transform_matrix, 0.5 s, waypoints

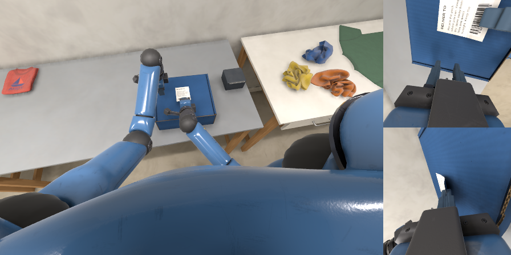R 543 -66 944, 86 -6 -51, -51 4 -86, 0. L 606 40 978, 14 -1 -99, -99 7 -14, 33. Base. Camera 88 -12 1629, 39 -8 -92, -20 -98 0
right matrix: -0.070 -0.511 0.857 0.543 -0.998 0.036 -0.060 -0.066 0.000 -0.859 -0.512 0.944; gripper: 0.000
left matrix: -0.072 -0.988 0.135 0.606 -0.997 0.071 -0.007 0.040 -0.003 -0.135 -0.991 0.978; gripper: 0.033
base: 0.000 0.000 0.000

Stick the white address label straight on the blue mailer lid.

right matrix: -0.078 -0.533 0.843 0.542 -0.997 0.040 -0.066 -0.067 0.002 -0.845 -0.534 0.941; gripper: 0.004
left matrix: -0.070 -0.995 0.067 0.612 -0.998 0.070 -0.003 -0.008 -0.001 -0.067 -0.998 0.969; gripper: 0.030
